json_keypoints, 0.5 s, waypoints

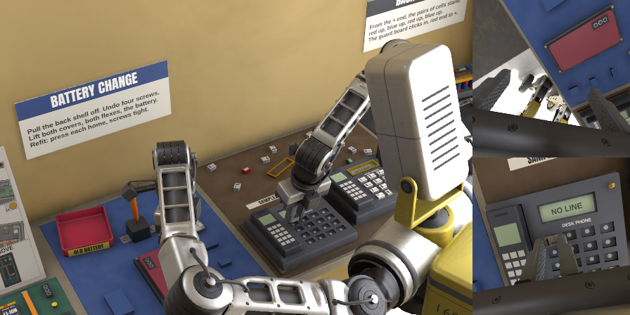R 371 -51 60, 25 -9 -96, -35 -94 0, 19. L 410 280 186, 0 0 -100, 45 -89 0, 110. Base. Camera -405 1052 1235, 52 -61 -60, -77 -64 -1
{"right": {"points": [340.2, -39.9, 175.9, 377.3, -32.6, 60.4, 363.9, -68.7, 60.2]}, "left": {"points": [409.4, 279.9, 306.4, 438.9, 221.6, 186.6, 380.4, 337.7, 186.2]}, "base": [0.0, 0.0, 0.000]}

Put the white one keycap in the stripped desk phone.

{"right": {"points": [339.8, -37.2, 164.4, 379.0, -23.8, 48.6, 360.4, -74.0, 48.9]}, "base": [-0.1, 0.0, 0.000]}
